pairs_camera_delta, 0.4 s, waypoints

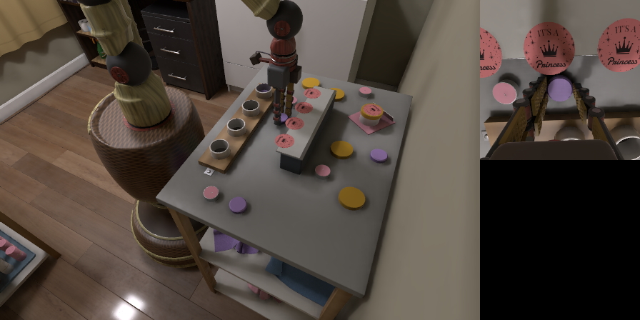R 125 -140 861, 8 65 76, -47 70 -55, 41. Base. Camera 601, -7 -65 -76

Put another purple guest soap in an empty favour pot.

position x=-10 y=-41 z=-46 grip=-5 | base forward=+0 left=+0 turn_left=+0.0
